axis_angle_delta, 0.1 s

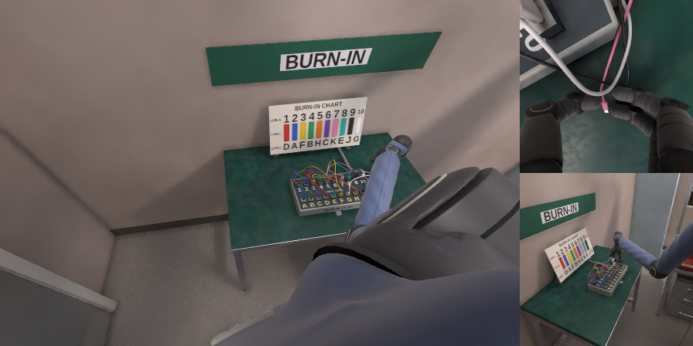R 375 -956 2, 0 0 -100, 56 -83 0, 16, tips 0 -20 158, 15 19 160, -15 19 160. Base. Head -35 50. Camera 116 -54 955, 52 -36 -77, -57 -82 0

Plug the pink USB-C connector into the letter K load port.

position: 0.0 0.0 -0.1; gripper: 0.8; thumb: 0.0 0.4 0.0; index: 0.0 -0.5 0.0; middle: 0.0 -0.5 0.0
base: 0.0 0.0 0.0
head: 0.1 -0.1
